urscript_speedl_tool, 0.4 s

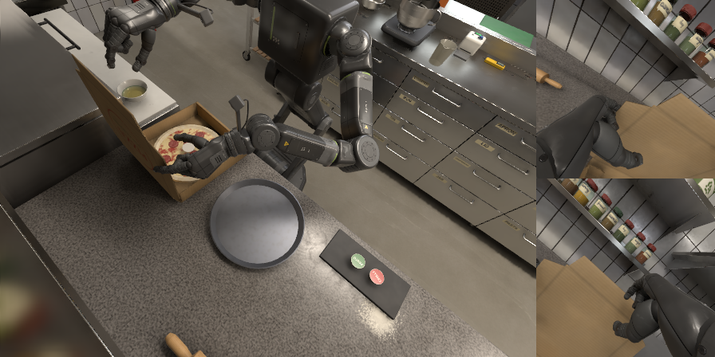R -273 383 504, -41 82 -40, -46 -57 -68, 28, tips 15 17 124, 15 77 125, 6 43 74, -10 40 66, -21 39 60. L -171 495 351, -91 31 29, 29 -4 96, 54, tips 15 0 124, 15 -94 126, 6 -44 74, -10 -40 66, -21 -39 60. Base. Camera 765, 10 85 52, 99 -12 0

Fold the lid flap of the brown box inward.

speedl(in_tool([-0.019, 0.150, 0.050, 0.00, 0.02, 0.26]), a=5) # right
rq_move(180) # right
set_thumb([0.000, 0.000, 0.000]) # right
set_index([0.000, 0.000, 0.000]) # right
set_middle([0.000, 0.000, 0.000]) # right
set_ring([0.000, 0.000, 0.000]) # right
set_little([0.000, 0.000, 0.000]) # right
speedl(in_tool([0.000, 0.000, 0.000, 0.00, 0.00, 0.00]), a=5) # left
rq_move(111) # left
set_thumb([0.000, 0.000, 0.000]) # left
set_index([0.000, 0.000, 0.000]) # left
set_middle([0.000, 0.000, 0.000]) # left
set_ring([0.000, 0.000, 0.000]) # left
set_little([0.000, 0.000, 0.000]) # left
set_base([0.000, 0.000, 0.000])
